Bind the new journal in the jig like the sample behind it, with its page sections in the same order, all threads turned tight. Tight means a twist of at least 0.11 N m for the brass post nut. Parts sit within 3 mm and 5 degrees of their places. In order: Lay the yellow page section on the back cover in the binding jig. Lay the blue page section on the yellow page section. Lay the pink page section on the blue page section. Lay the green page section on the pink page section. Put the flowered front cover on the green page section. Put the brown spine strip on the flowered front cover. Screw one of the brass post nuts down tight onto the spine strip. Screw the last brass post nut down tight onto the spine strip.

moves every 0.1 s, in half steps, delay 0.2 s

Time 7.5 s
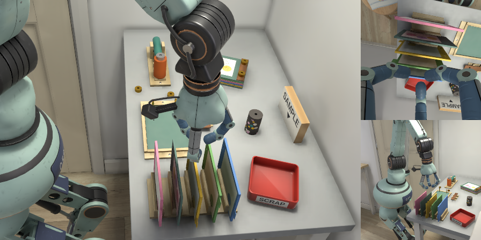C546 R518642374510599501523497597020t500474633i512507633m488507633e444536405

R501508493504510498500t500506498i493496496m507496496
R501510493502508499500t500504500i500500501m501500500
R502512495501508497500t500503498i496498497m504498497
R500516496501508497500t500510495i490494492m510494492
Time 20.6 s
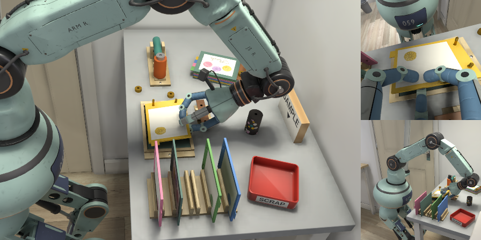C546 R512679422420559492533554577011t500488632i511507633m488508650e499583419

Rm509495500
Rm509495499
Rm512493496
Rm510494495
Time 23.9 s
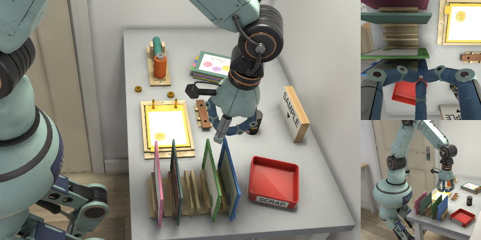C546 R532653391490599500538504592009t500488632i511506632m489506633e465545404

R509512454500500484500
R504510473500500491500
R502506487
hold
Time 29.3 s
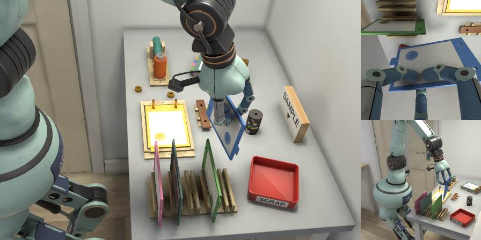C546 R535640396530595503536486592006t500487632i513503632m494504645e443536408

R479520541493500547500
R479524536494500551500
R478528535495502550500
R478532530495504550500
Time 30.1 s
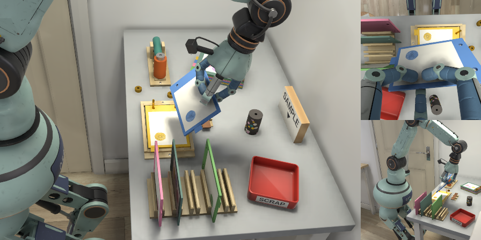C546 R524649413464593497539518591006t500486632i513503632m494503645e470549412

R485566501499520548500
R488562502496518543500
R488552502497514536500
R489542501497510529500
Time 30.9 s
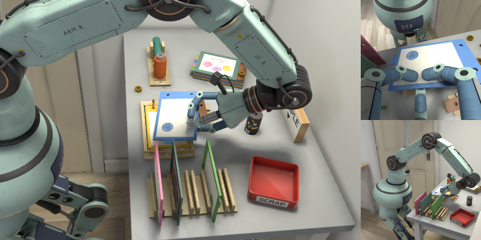C546 R517671415418557508539545581006t500486633i513503632m494503645e500582410

hold
hold
R498500501498496501500
R496502502494492501500
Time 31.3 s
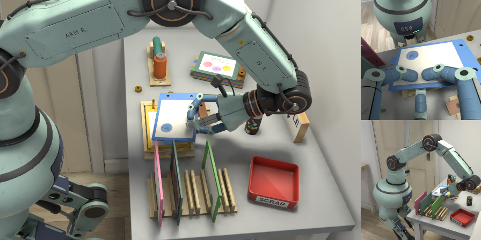C546 R516672415417555508538546580006t500486633i513503632m494503645e501584410

R493504504488486502500
R490506503484482504500
R489506506482478505500
R489506506482480505500
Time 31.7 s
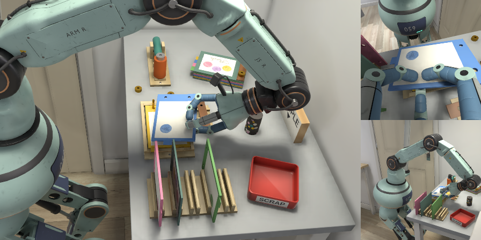C546 R515673416416554501533550580006t500486633i513503632m494503645e501584413

R493504504488486502500
R496502502492490502500
hold
hold
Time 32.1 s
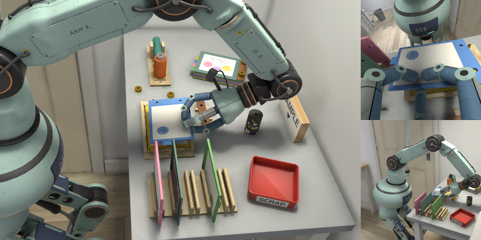C546 R513674416415551483521561577006t500486633i513503632m494503645e501586419

hold
R497500504
R496500509499500503500
R495502516
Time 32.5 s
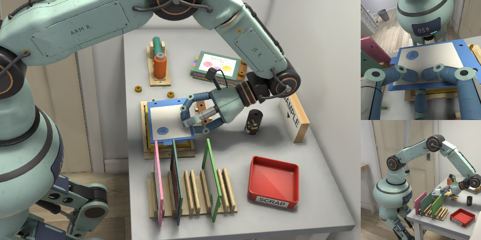C546 R513674416415550480519562576006t500486633i513503632m494503645e501586420

R495502521500498504500
R495502521499498507500
R494504519498500505500
R498506513
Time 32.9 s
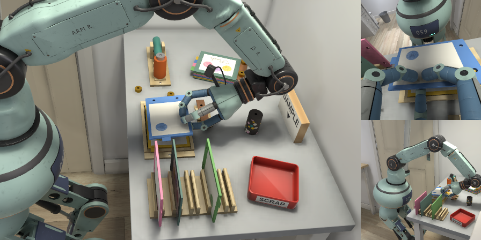C546 R512674419415548479517563576006t500486633i513503632m494503645e501587421

R500506504
R500506500
R500506500
R500508500
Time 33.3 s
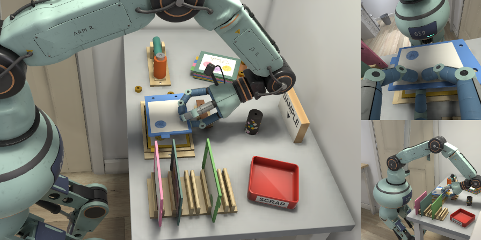C546 R512675422414546479515563576006t500486633i513503632m494503645e502589423

R500508500
hold
R501502497
R502504499498500501500
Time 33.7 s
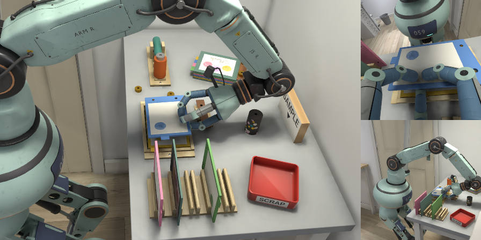C546 R512677422413546479515563576006t500486633i513503632m494503645e502590423

hold
R501502502
R499504503499500498500
hold
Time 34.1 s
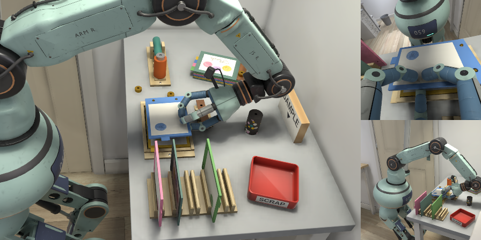C546 R512677422413545479515564575006t500486633i513503632m494503645e503591423

R498504501498500501500
R497504499498500501500
R497504499
R499502498
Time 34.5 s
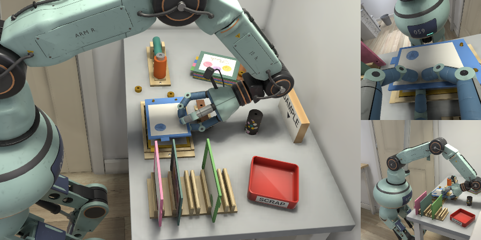C546 R512678422413545478515565575006t500486633i513503632m494503645e503592424

R501502497497500499500
R502504499
R501504502
hold
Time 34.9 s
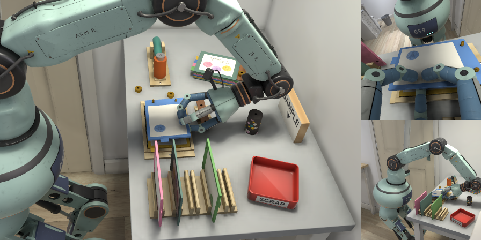C546 R512679422414545478515566574006t500486633i513503632m494503645e503592424

hold
Rm494503500
Rm491505500
Rm491505499
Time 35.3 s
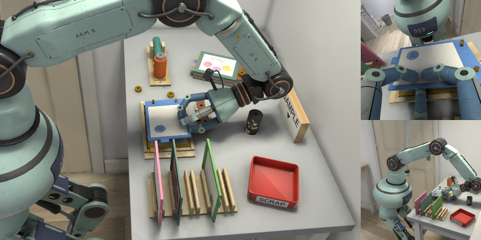C546 R512679422414545478515566574006t500486633i513503632m494503645e503592424

Rm491505499
Rm490505501
Rm491506504
hold
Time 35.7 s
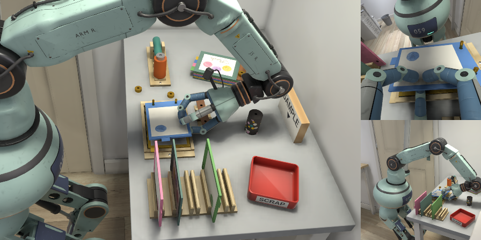C546 R512679422414545478515566574009t500488632i511505632m488506642e503592424

hold
Rm504499502
Rm509497501
Rm510497500
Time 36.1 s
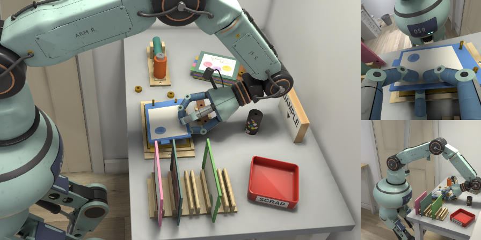C546 R512679422414546478516566574010t500488632i511506632m487506644e503592424

Rm510498499
Rm507499498
Rm504499496
R503500501m496502498
R507498501501500497500m490504499
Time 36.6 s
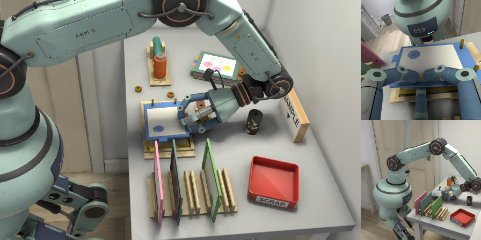C546 R512679422414545478515566574007t500488632i512506633m493505647e503592424

R516496500501500493500
R524496498501500490500m498499500
R528488496501500488500m502498501
R524478498502500487500m506495500
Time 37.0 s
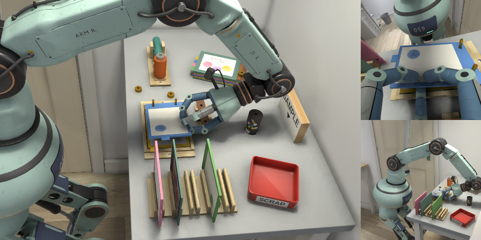C546 R513679422414547478516565574009t500488632i511506633m489507645e503592424

R520468498502500487500m506497499
R514460497502500487500m502499499
R510466497501500490500m499502500
R505478497501500493500m498502501
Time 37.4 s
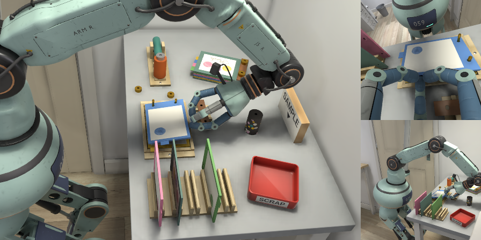C546 R519675422419555479523562575008t500488632i511507632m490504646e501588423

R504488498
Rm499501501
hold
hold
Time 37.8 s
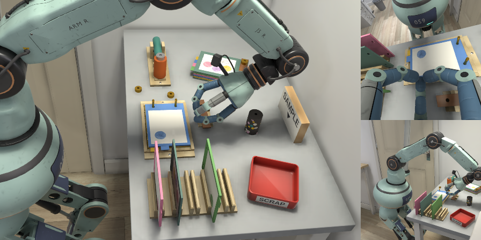C546 R520670421423560479526560575008t500488632i511507632m489506646e499582422

R491492491505500493500m500500488
R482482480511498483500m499501489
R469468464519494472500m499501489
R461458453525490462500
